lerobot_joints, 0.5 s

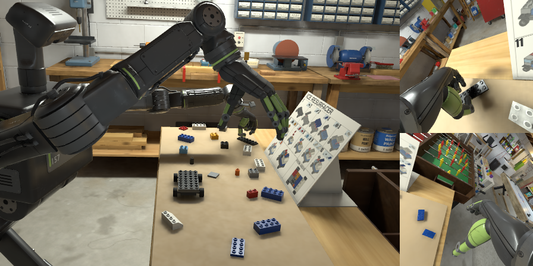R joints 113 18 -74 68 -107 96 -133, 584 -82 335, 0 0 -100, 100 0 0, 96, tips 15 -12 123, 21 106 124, 4 106 125, -13 107 122, -28 104 102. L joints 63 66 -47 50 49 -66 37, 509 710 37, 0 0 -100, -57 -82 0, 14, tips 17 -27 106, 17 -67 108, 6 -44 75, -10 -40 66, -21 -39 59. Torso joints 321. Base. Camera 640 -781 563, -21 92 -33, 97 24 5
{"right_j1.pos": 113.1, "right_j2.pos": 18.0, "right_j3.pos": -73.7, "right_j4.pos": 67.6, "right_j5.pos": -106.8, "right_j6.pos": 95.6, "right_j7.pos": -133.2, "right_grip.pos": 100, "right_thumb_x.pos": 14.9, "right_thumb_y.pos": -12.0, "right_thumb_z.pos": 123.1, "right_index_x.pos": 21.1, "right_index_y.pos": 105.6, "right_index_z.pos": 124.2, "right_middle_x.pos": 3.9, "right_middle_y.pos": 106.3, "right_middle_z.pos": 125.3, "right_ring_x.pos": -12.5, "right_ring_y.pos": 106.7, "right_ring_z.pos": 121.6, "right_little_x.pos": -28.2, "right_little_y.pos": 104.3, "right_little_z.pos": 102.2, "left_j1.pos": 62.9, "left_j2.pos": 66.5, "left_j3.pos": -46.8, "left_j4.pos": 49.7, "left_j5.pos": 49.0, "left_j6.pos": -65.6, "left_j7.pos": 36.6, "left_grip.pos": 14, "left_thumb_x.pos": 16.9, "left_thumb_y.pos": -26.5, "left_thumb_z.pos": 106.5, "left_index_x.pos": 17.4, "left_index_y.pos": -67.1, "left_index_z.pos": 107.5, "left_middle_x.pos": 6.3, "left_middle_y.pos": -43.7, "left_middle_z.pos": 74.5, "left_ring_x.pos": -10.2, "left_ring_y.pos": -39.8, "left_ring_z.pos": 66.0, "left_little_x.pos": -21.1, "left_little_y.pos": -39.1, "left_little_z.pos": 59.3, "t1.pos": 321.3, "forward.pos": 0.0, "left.pos": 0.0, "turn_left.pos": 0.0}

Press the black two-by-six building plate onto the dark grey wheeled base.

{"right_j1.pos": 113.1, "right_j2.pos": 18.0, "right_j3.pos": -73.7, "right_j4.pos": 67.5, "right_j5.pos": -106.8, "right_j6.pos": 95.6, "right_j7.pos": -133.2, "right_grip.pos": 100, "right_thumb_x.pos": 14.9, "right_thumb_y.pos": -12.0, "right_thumb_z.pos": 123.1, "right_index_x.pos": 21.1, "right_index_y.pos": 105.6, "right_index_z.pos": 124.3, "right_middle_x.pos": 3.9, "right_middle_y.pos": 106.3, "right_middle_z.pos": 125.3, "right_ring_x.pos": -12.6, "right_ring_y.pos": 106.7, "right_ring_z.pos": 121.6, "right_little_x.pos": -28.2, "right_little_y.pos": 104.3, "right_little_z.pos": 102.2, "left_j1.pos": 62.1, "left_j2.pos": 66.0, "left_j3.pos": -46.9, "left_j4.pos": 49.2, "left_j5.pos": 49.0, "left_j6.pos": -64.3, "left_j7.pos": 36.0, "left_grip.pos": 14, "left_thumb_x.pos": 16.9, "left_thumb_y.pos": -26.8, "left_thumb_z.pos": 105.8, "left_index_x.pos": 16.6, "left_index_y.pos": -67.2, "left_index_z.pos": 107.5, "left_middle_x.pos": 6.3, "left_middle_y.pos": -43.7, "left_middle_z.pos": 74.7, "left_ring_x.pos": -10.2, "left_ring_y.pos": -39.9, "left_ring_z.pos": 65.6, "left_little_x.pos": -20.7, "left_little_y.pos": -39.1, "left_little_z.pos": 59.3, "t1.pos": 321.3, "forward.pos": -0.1, "left.pos": 0.1, "turn_left.pos": 0.0}
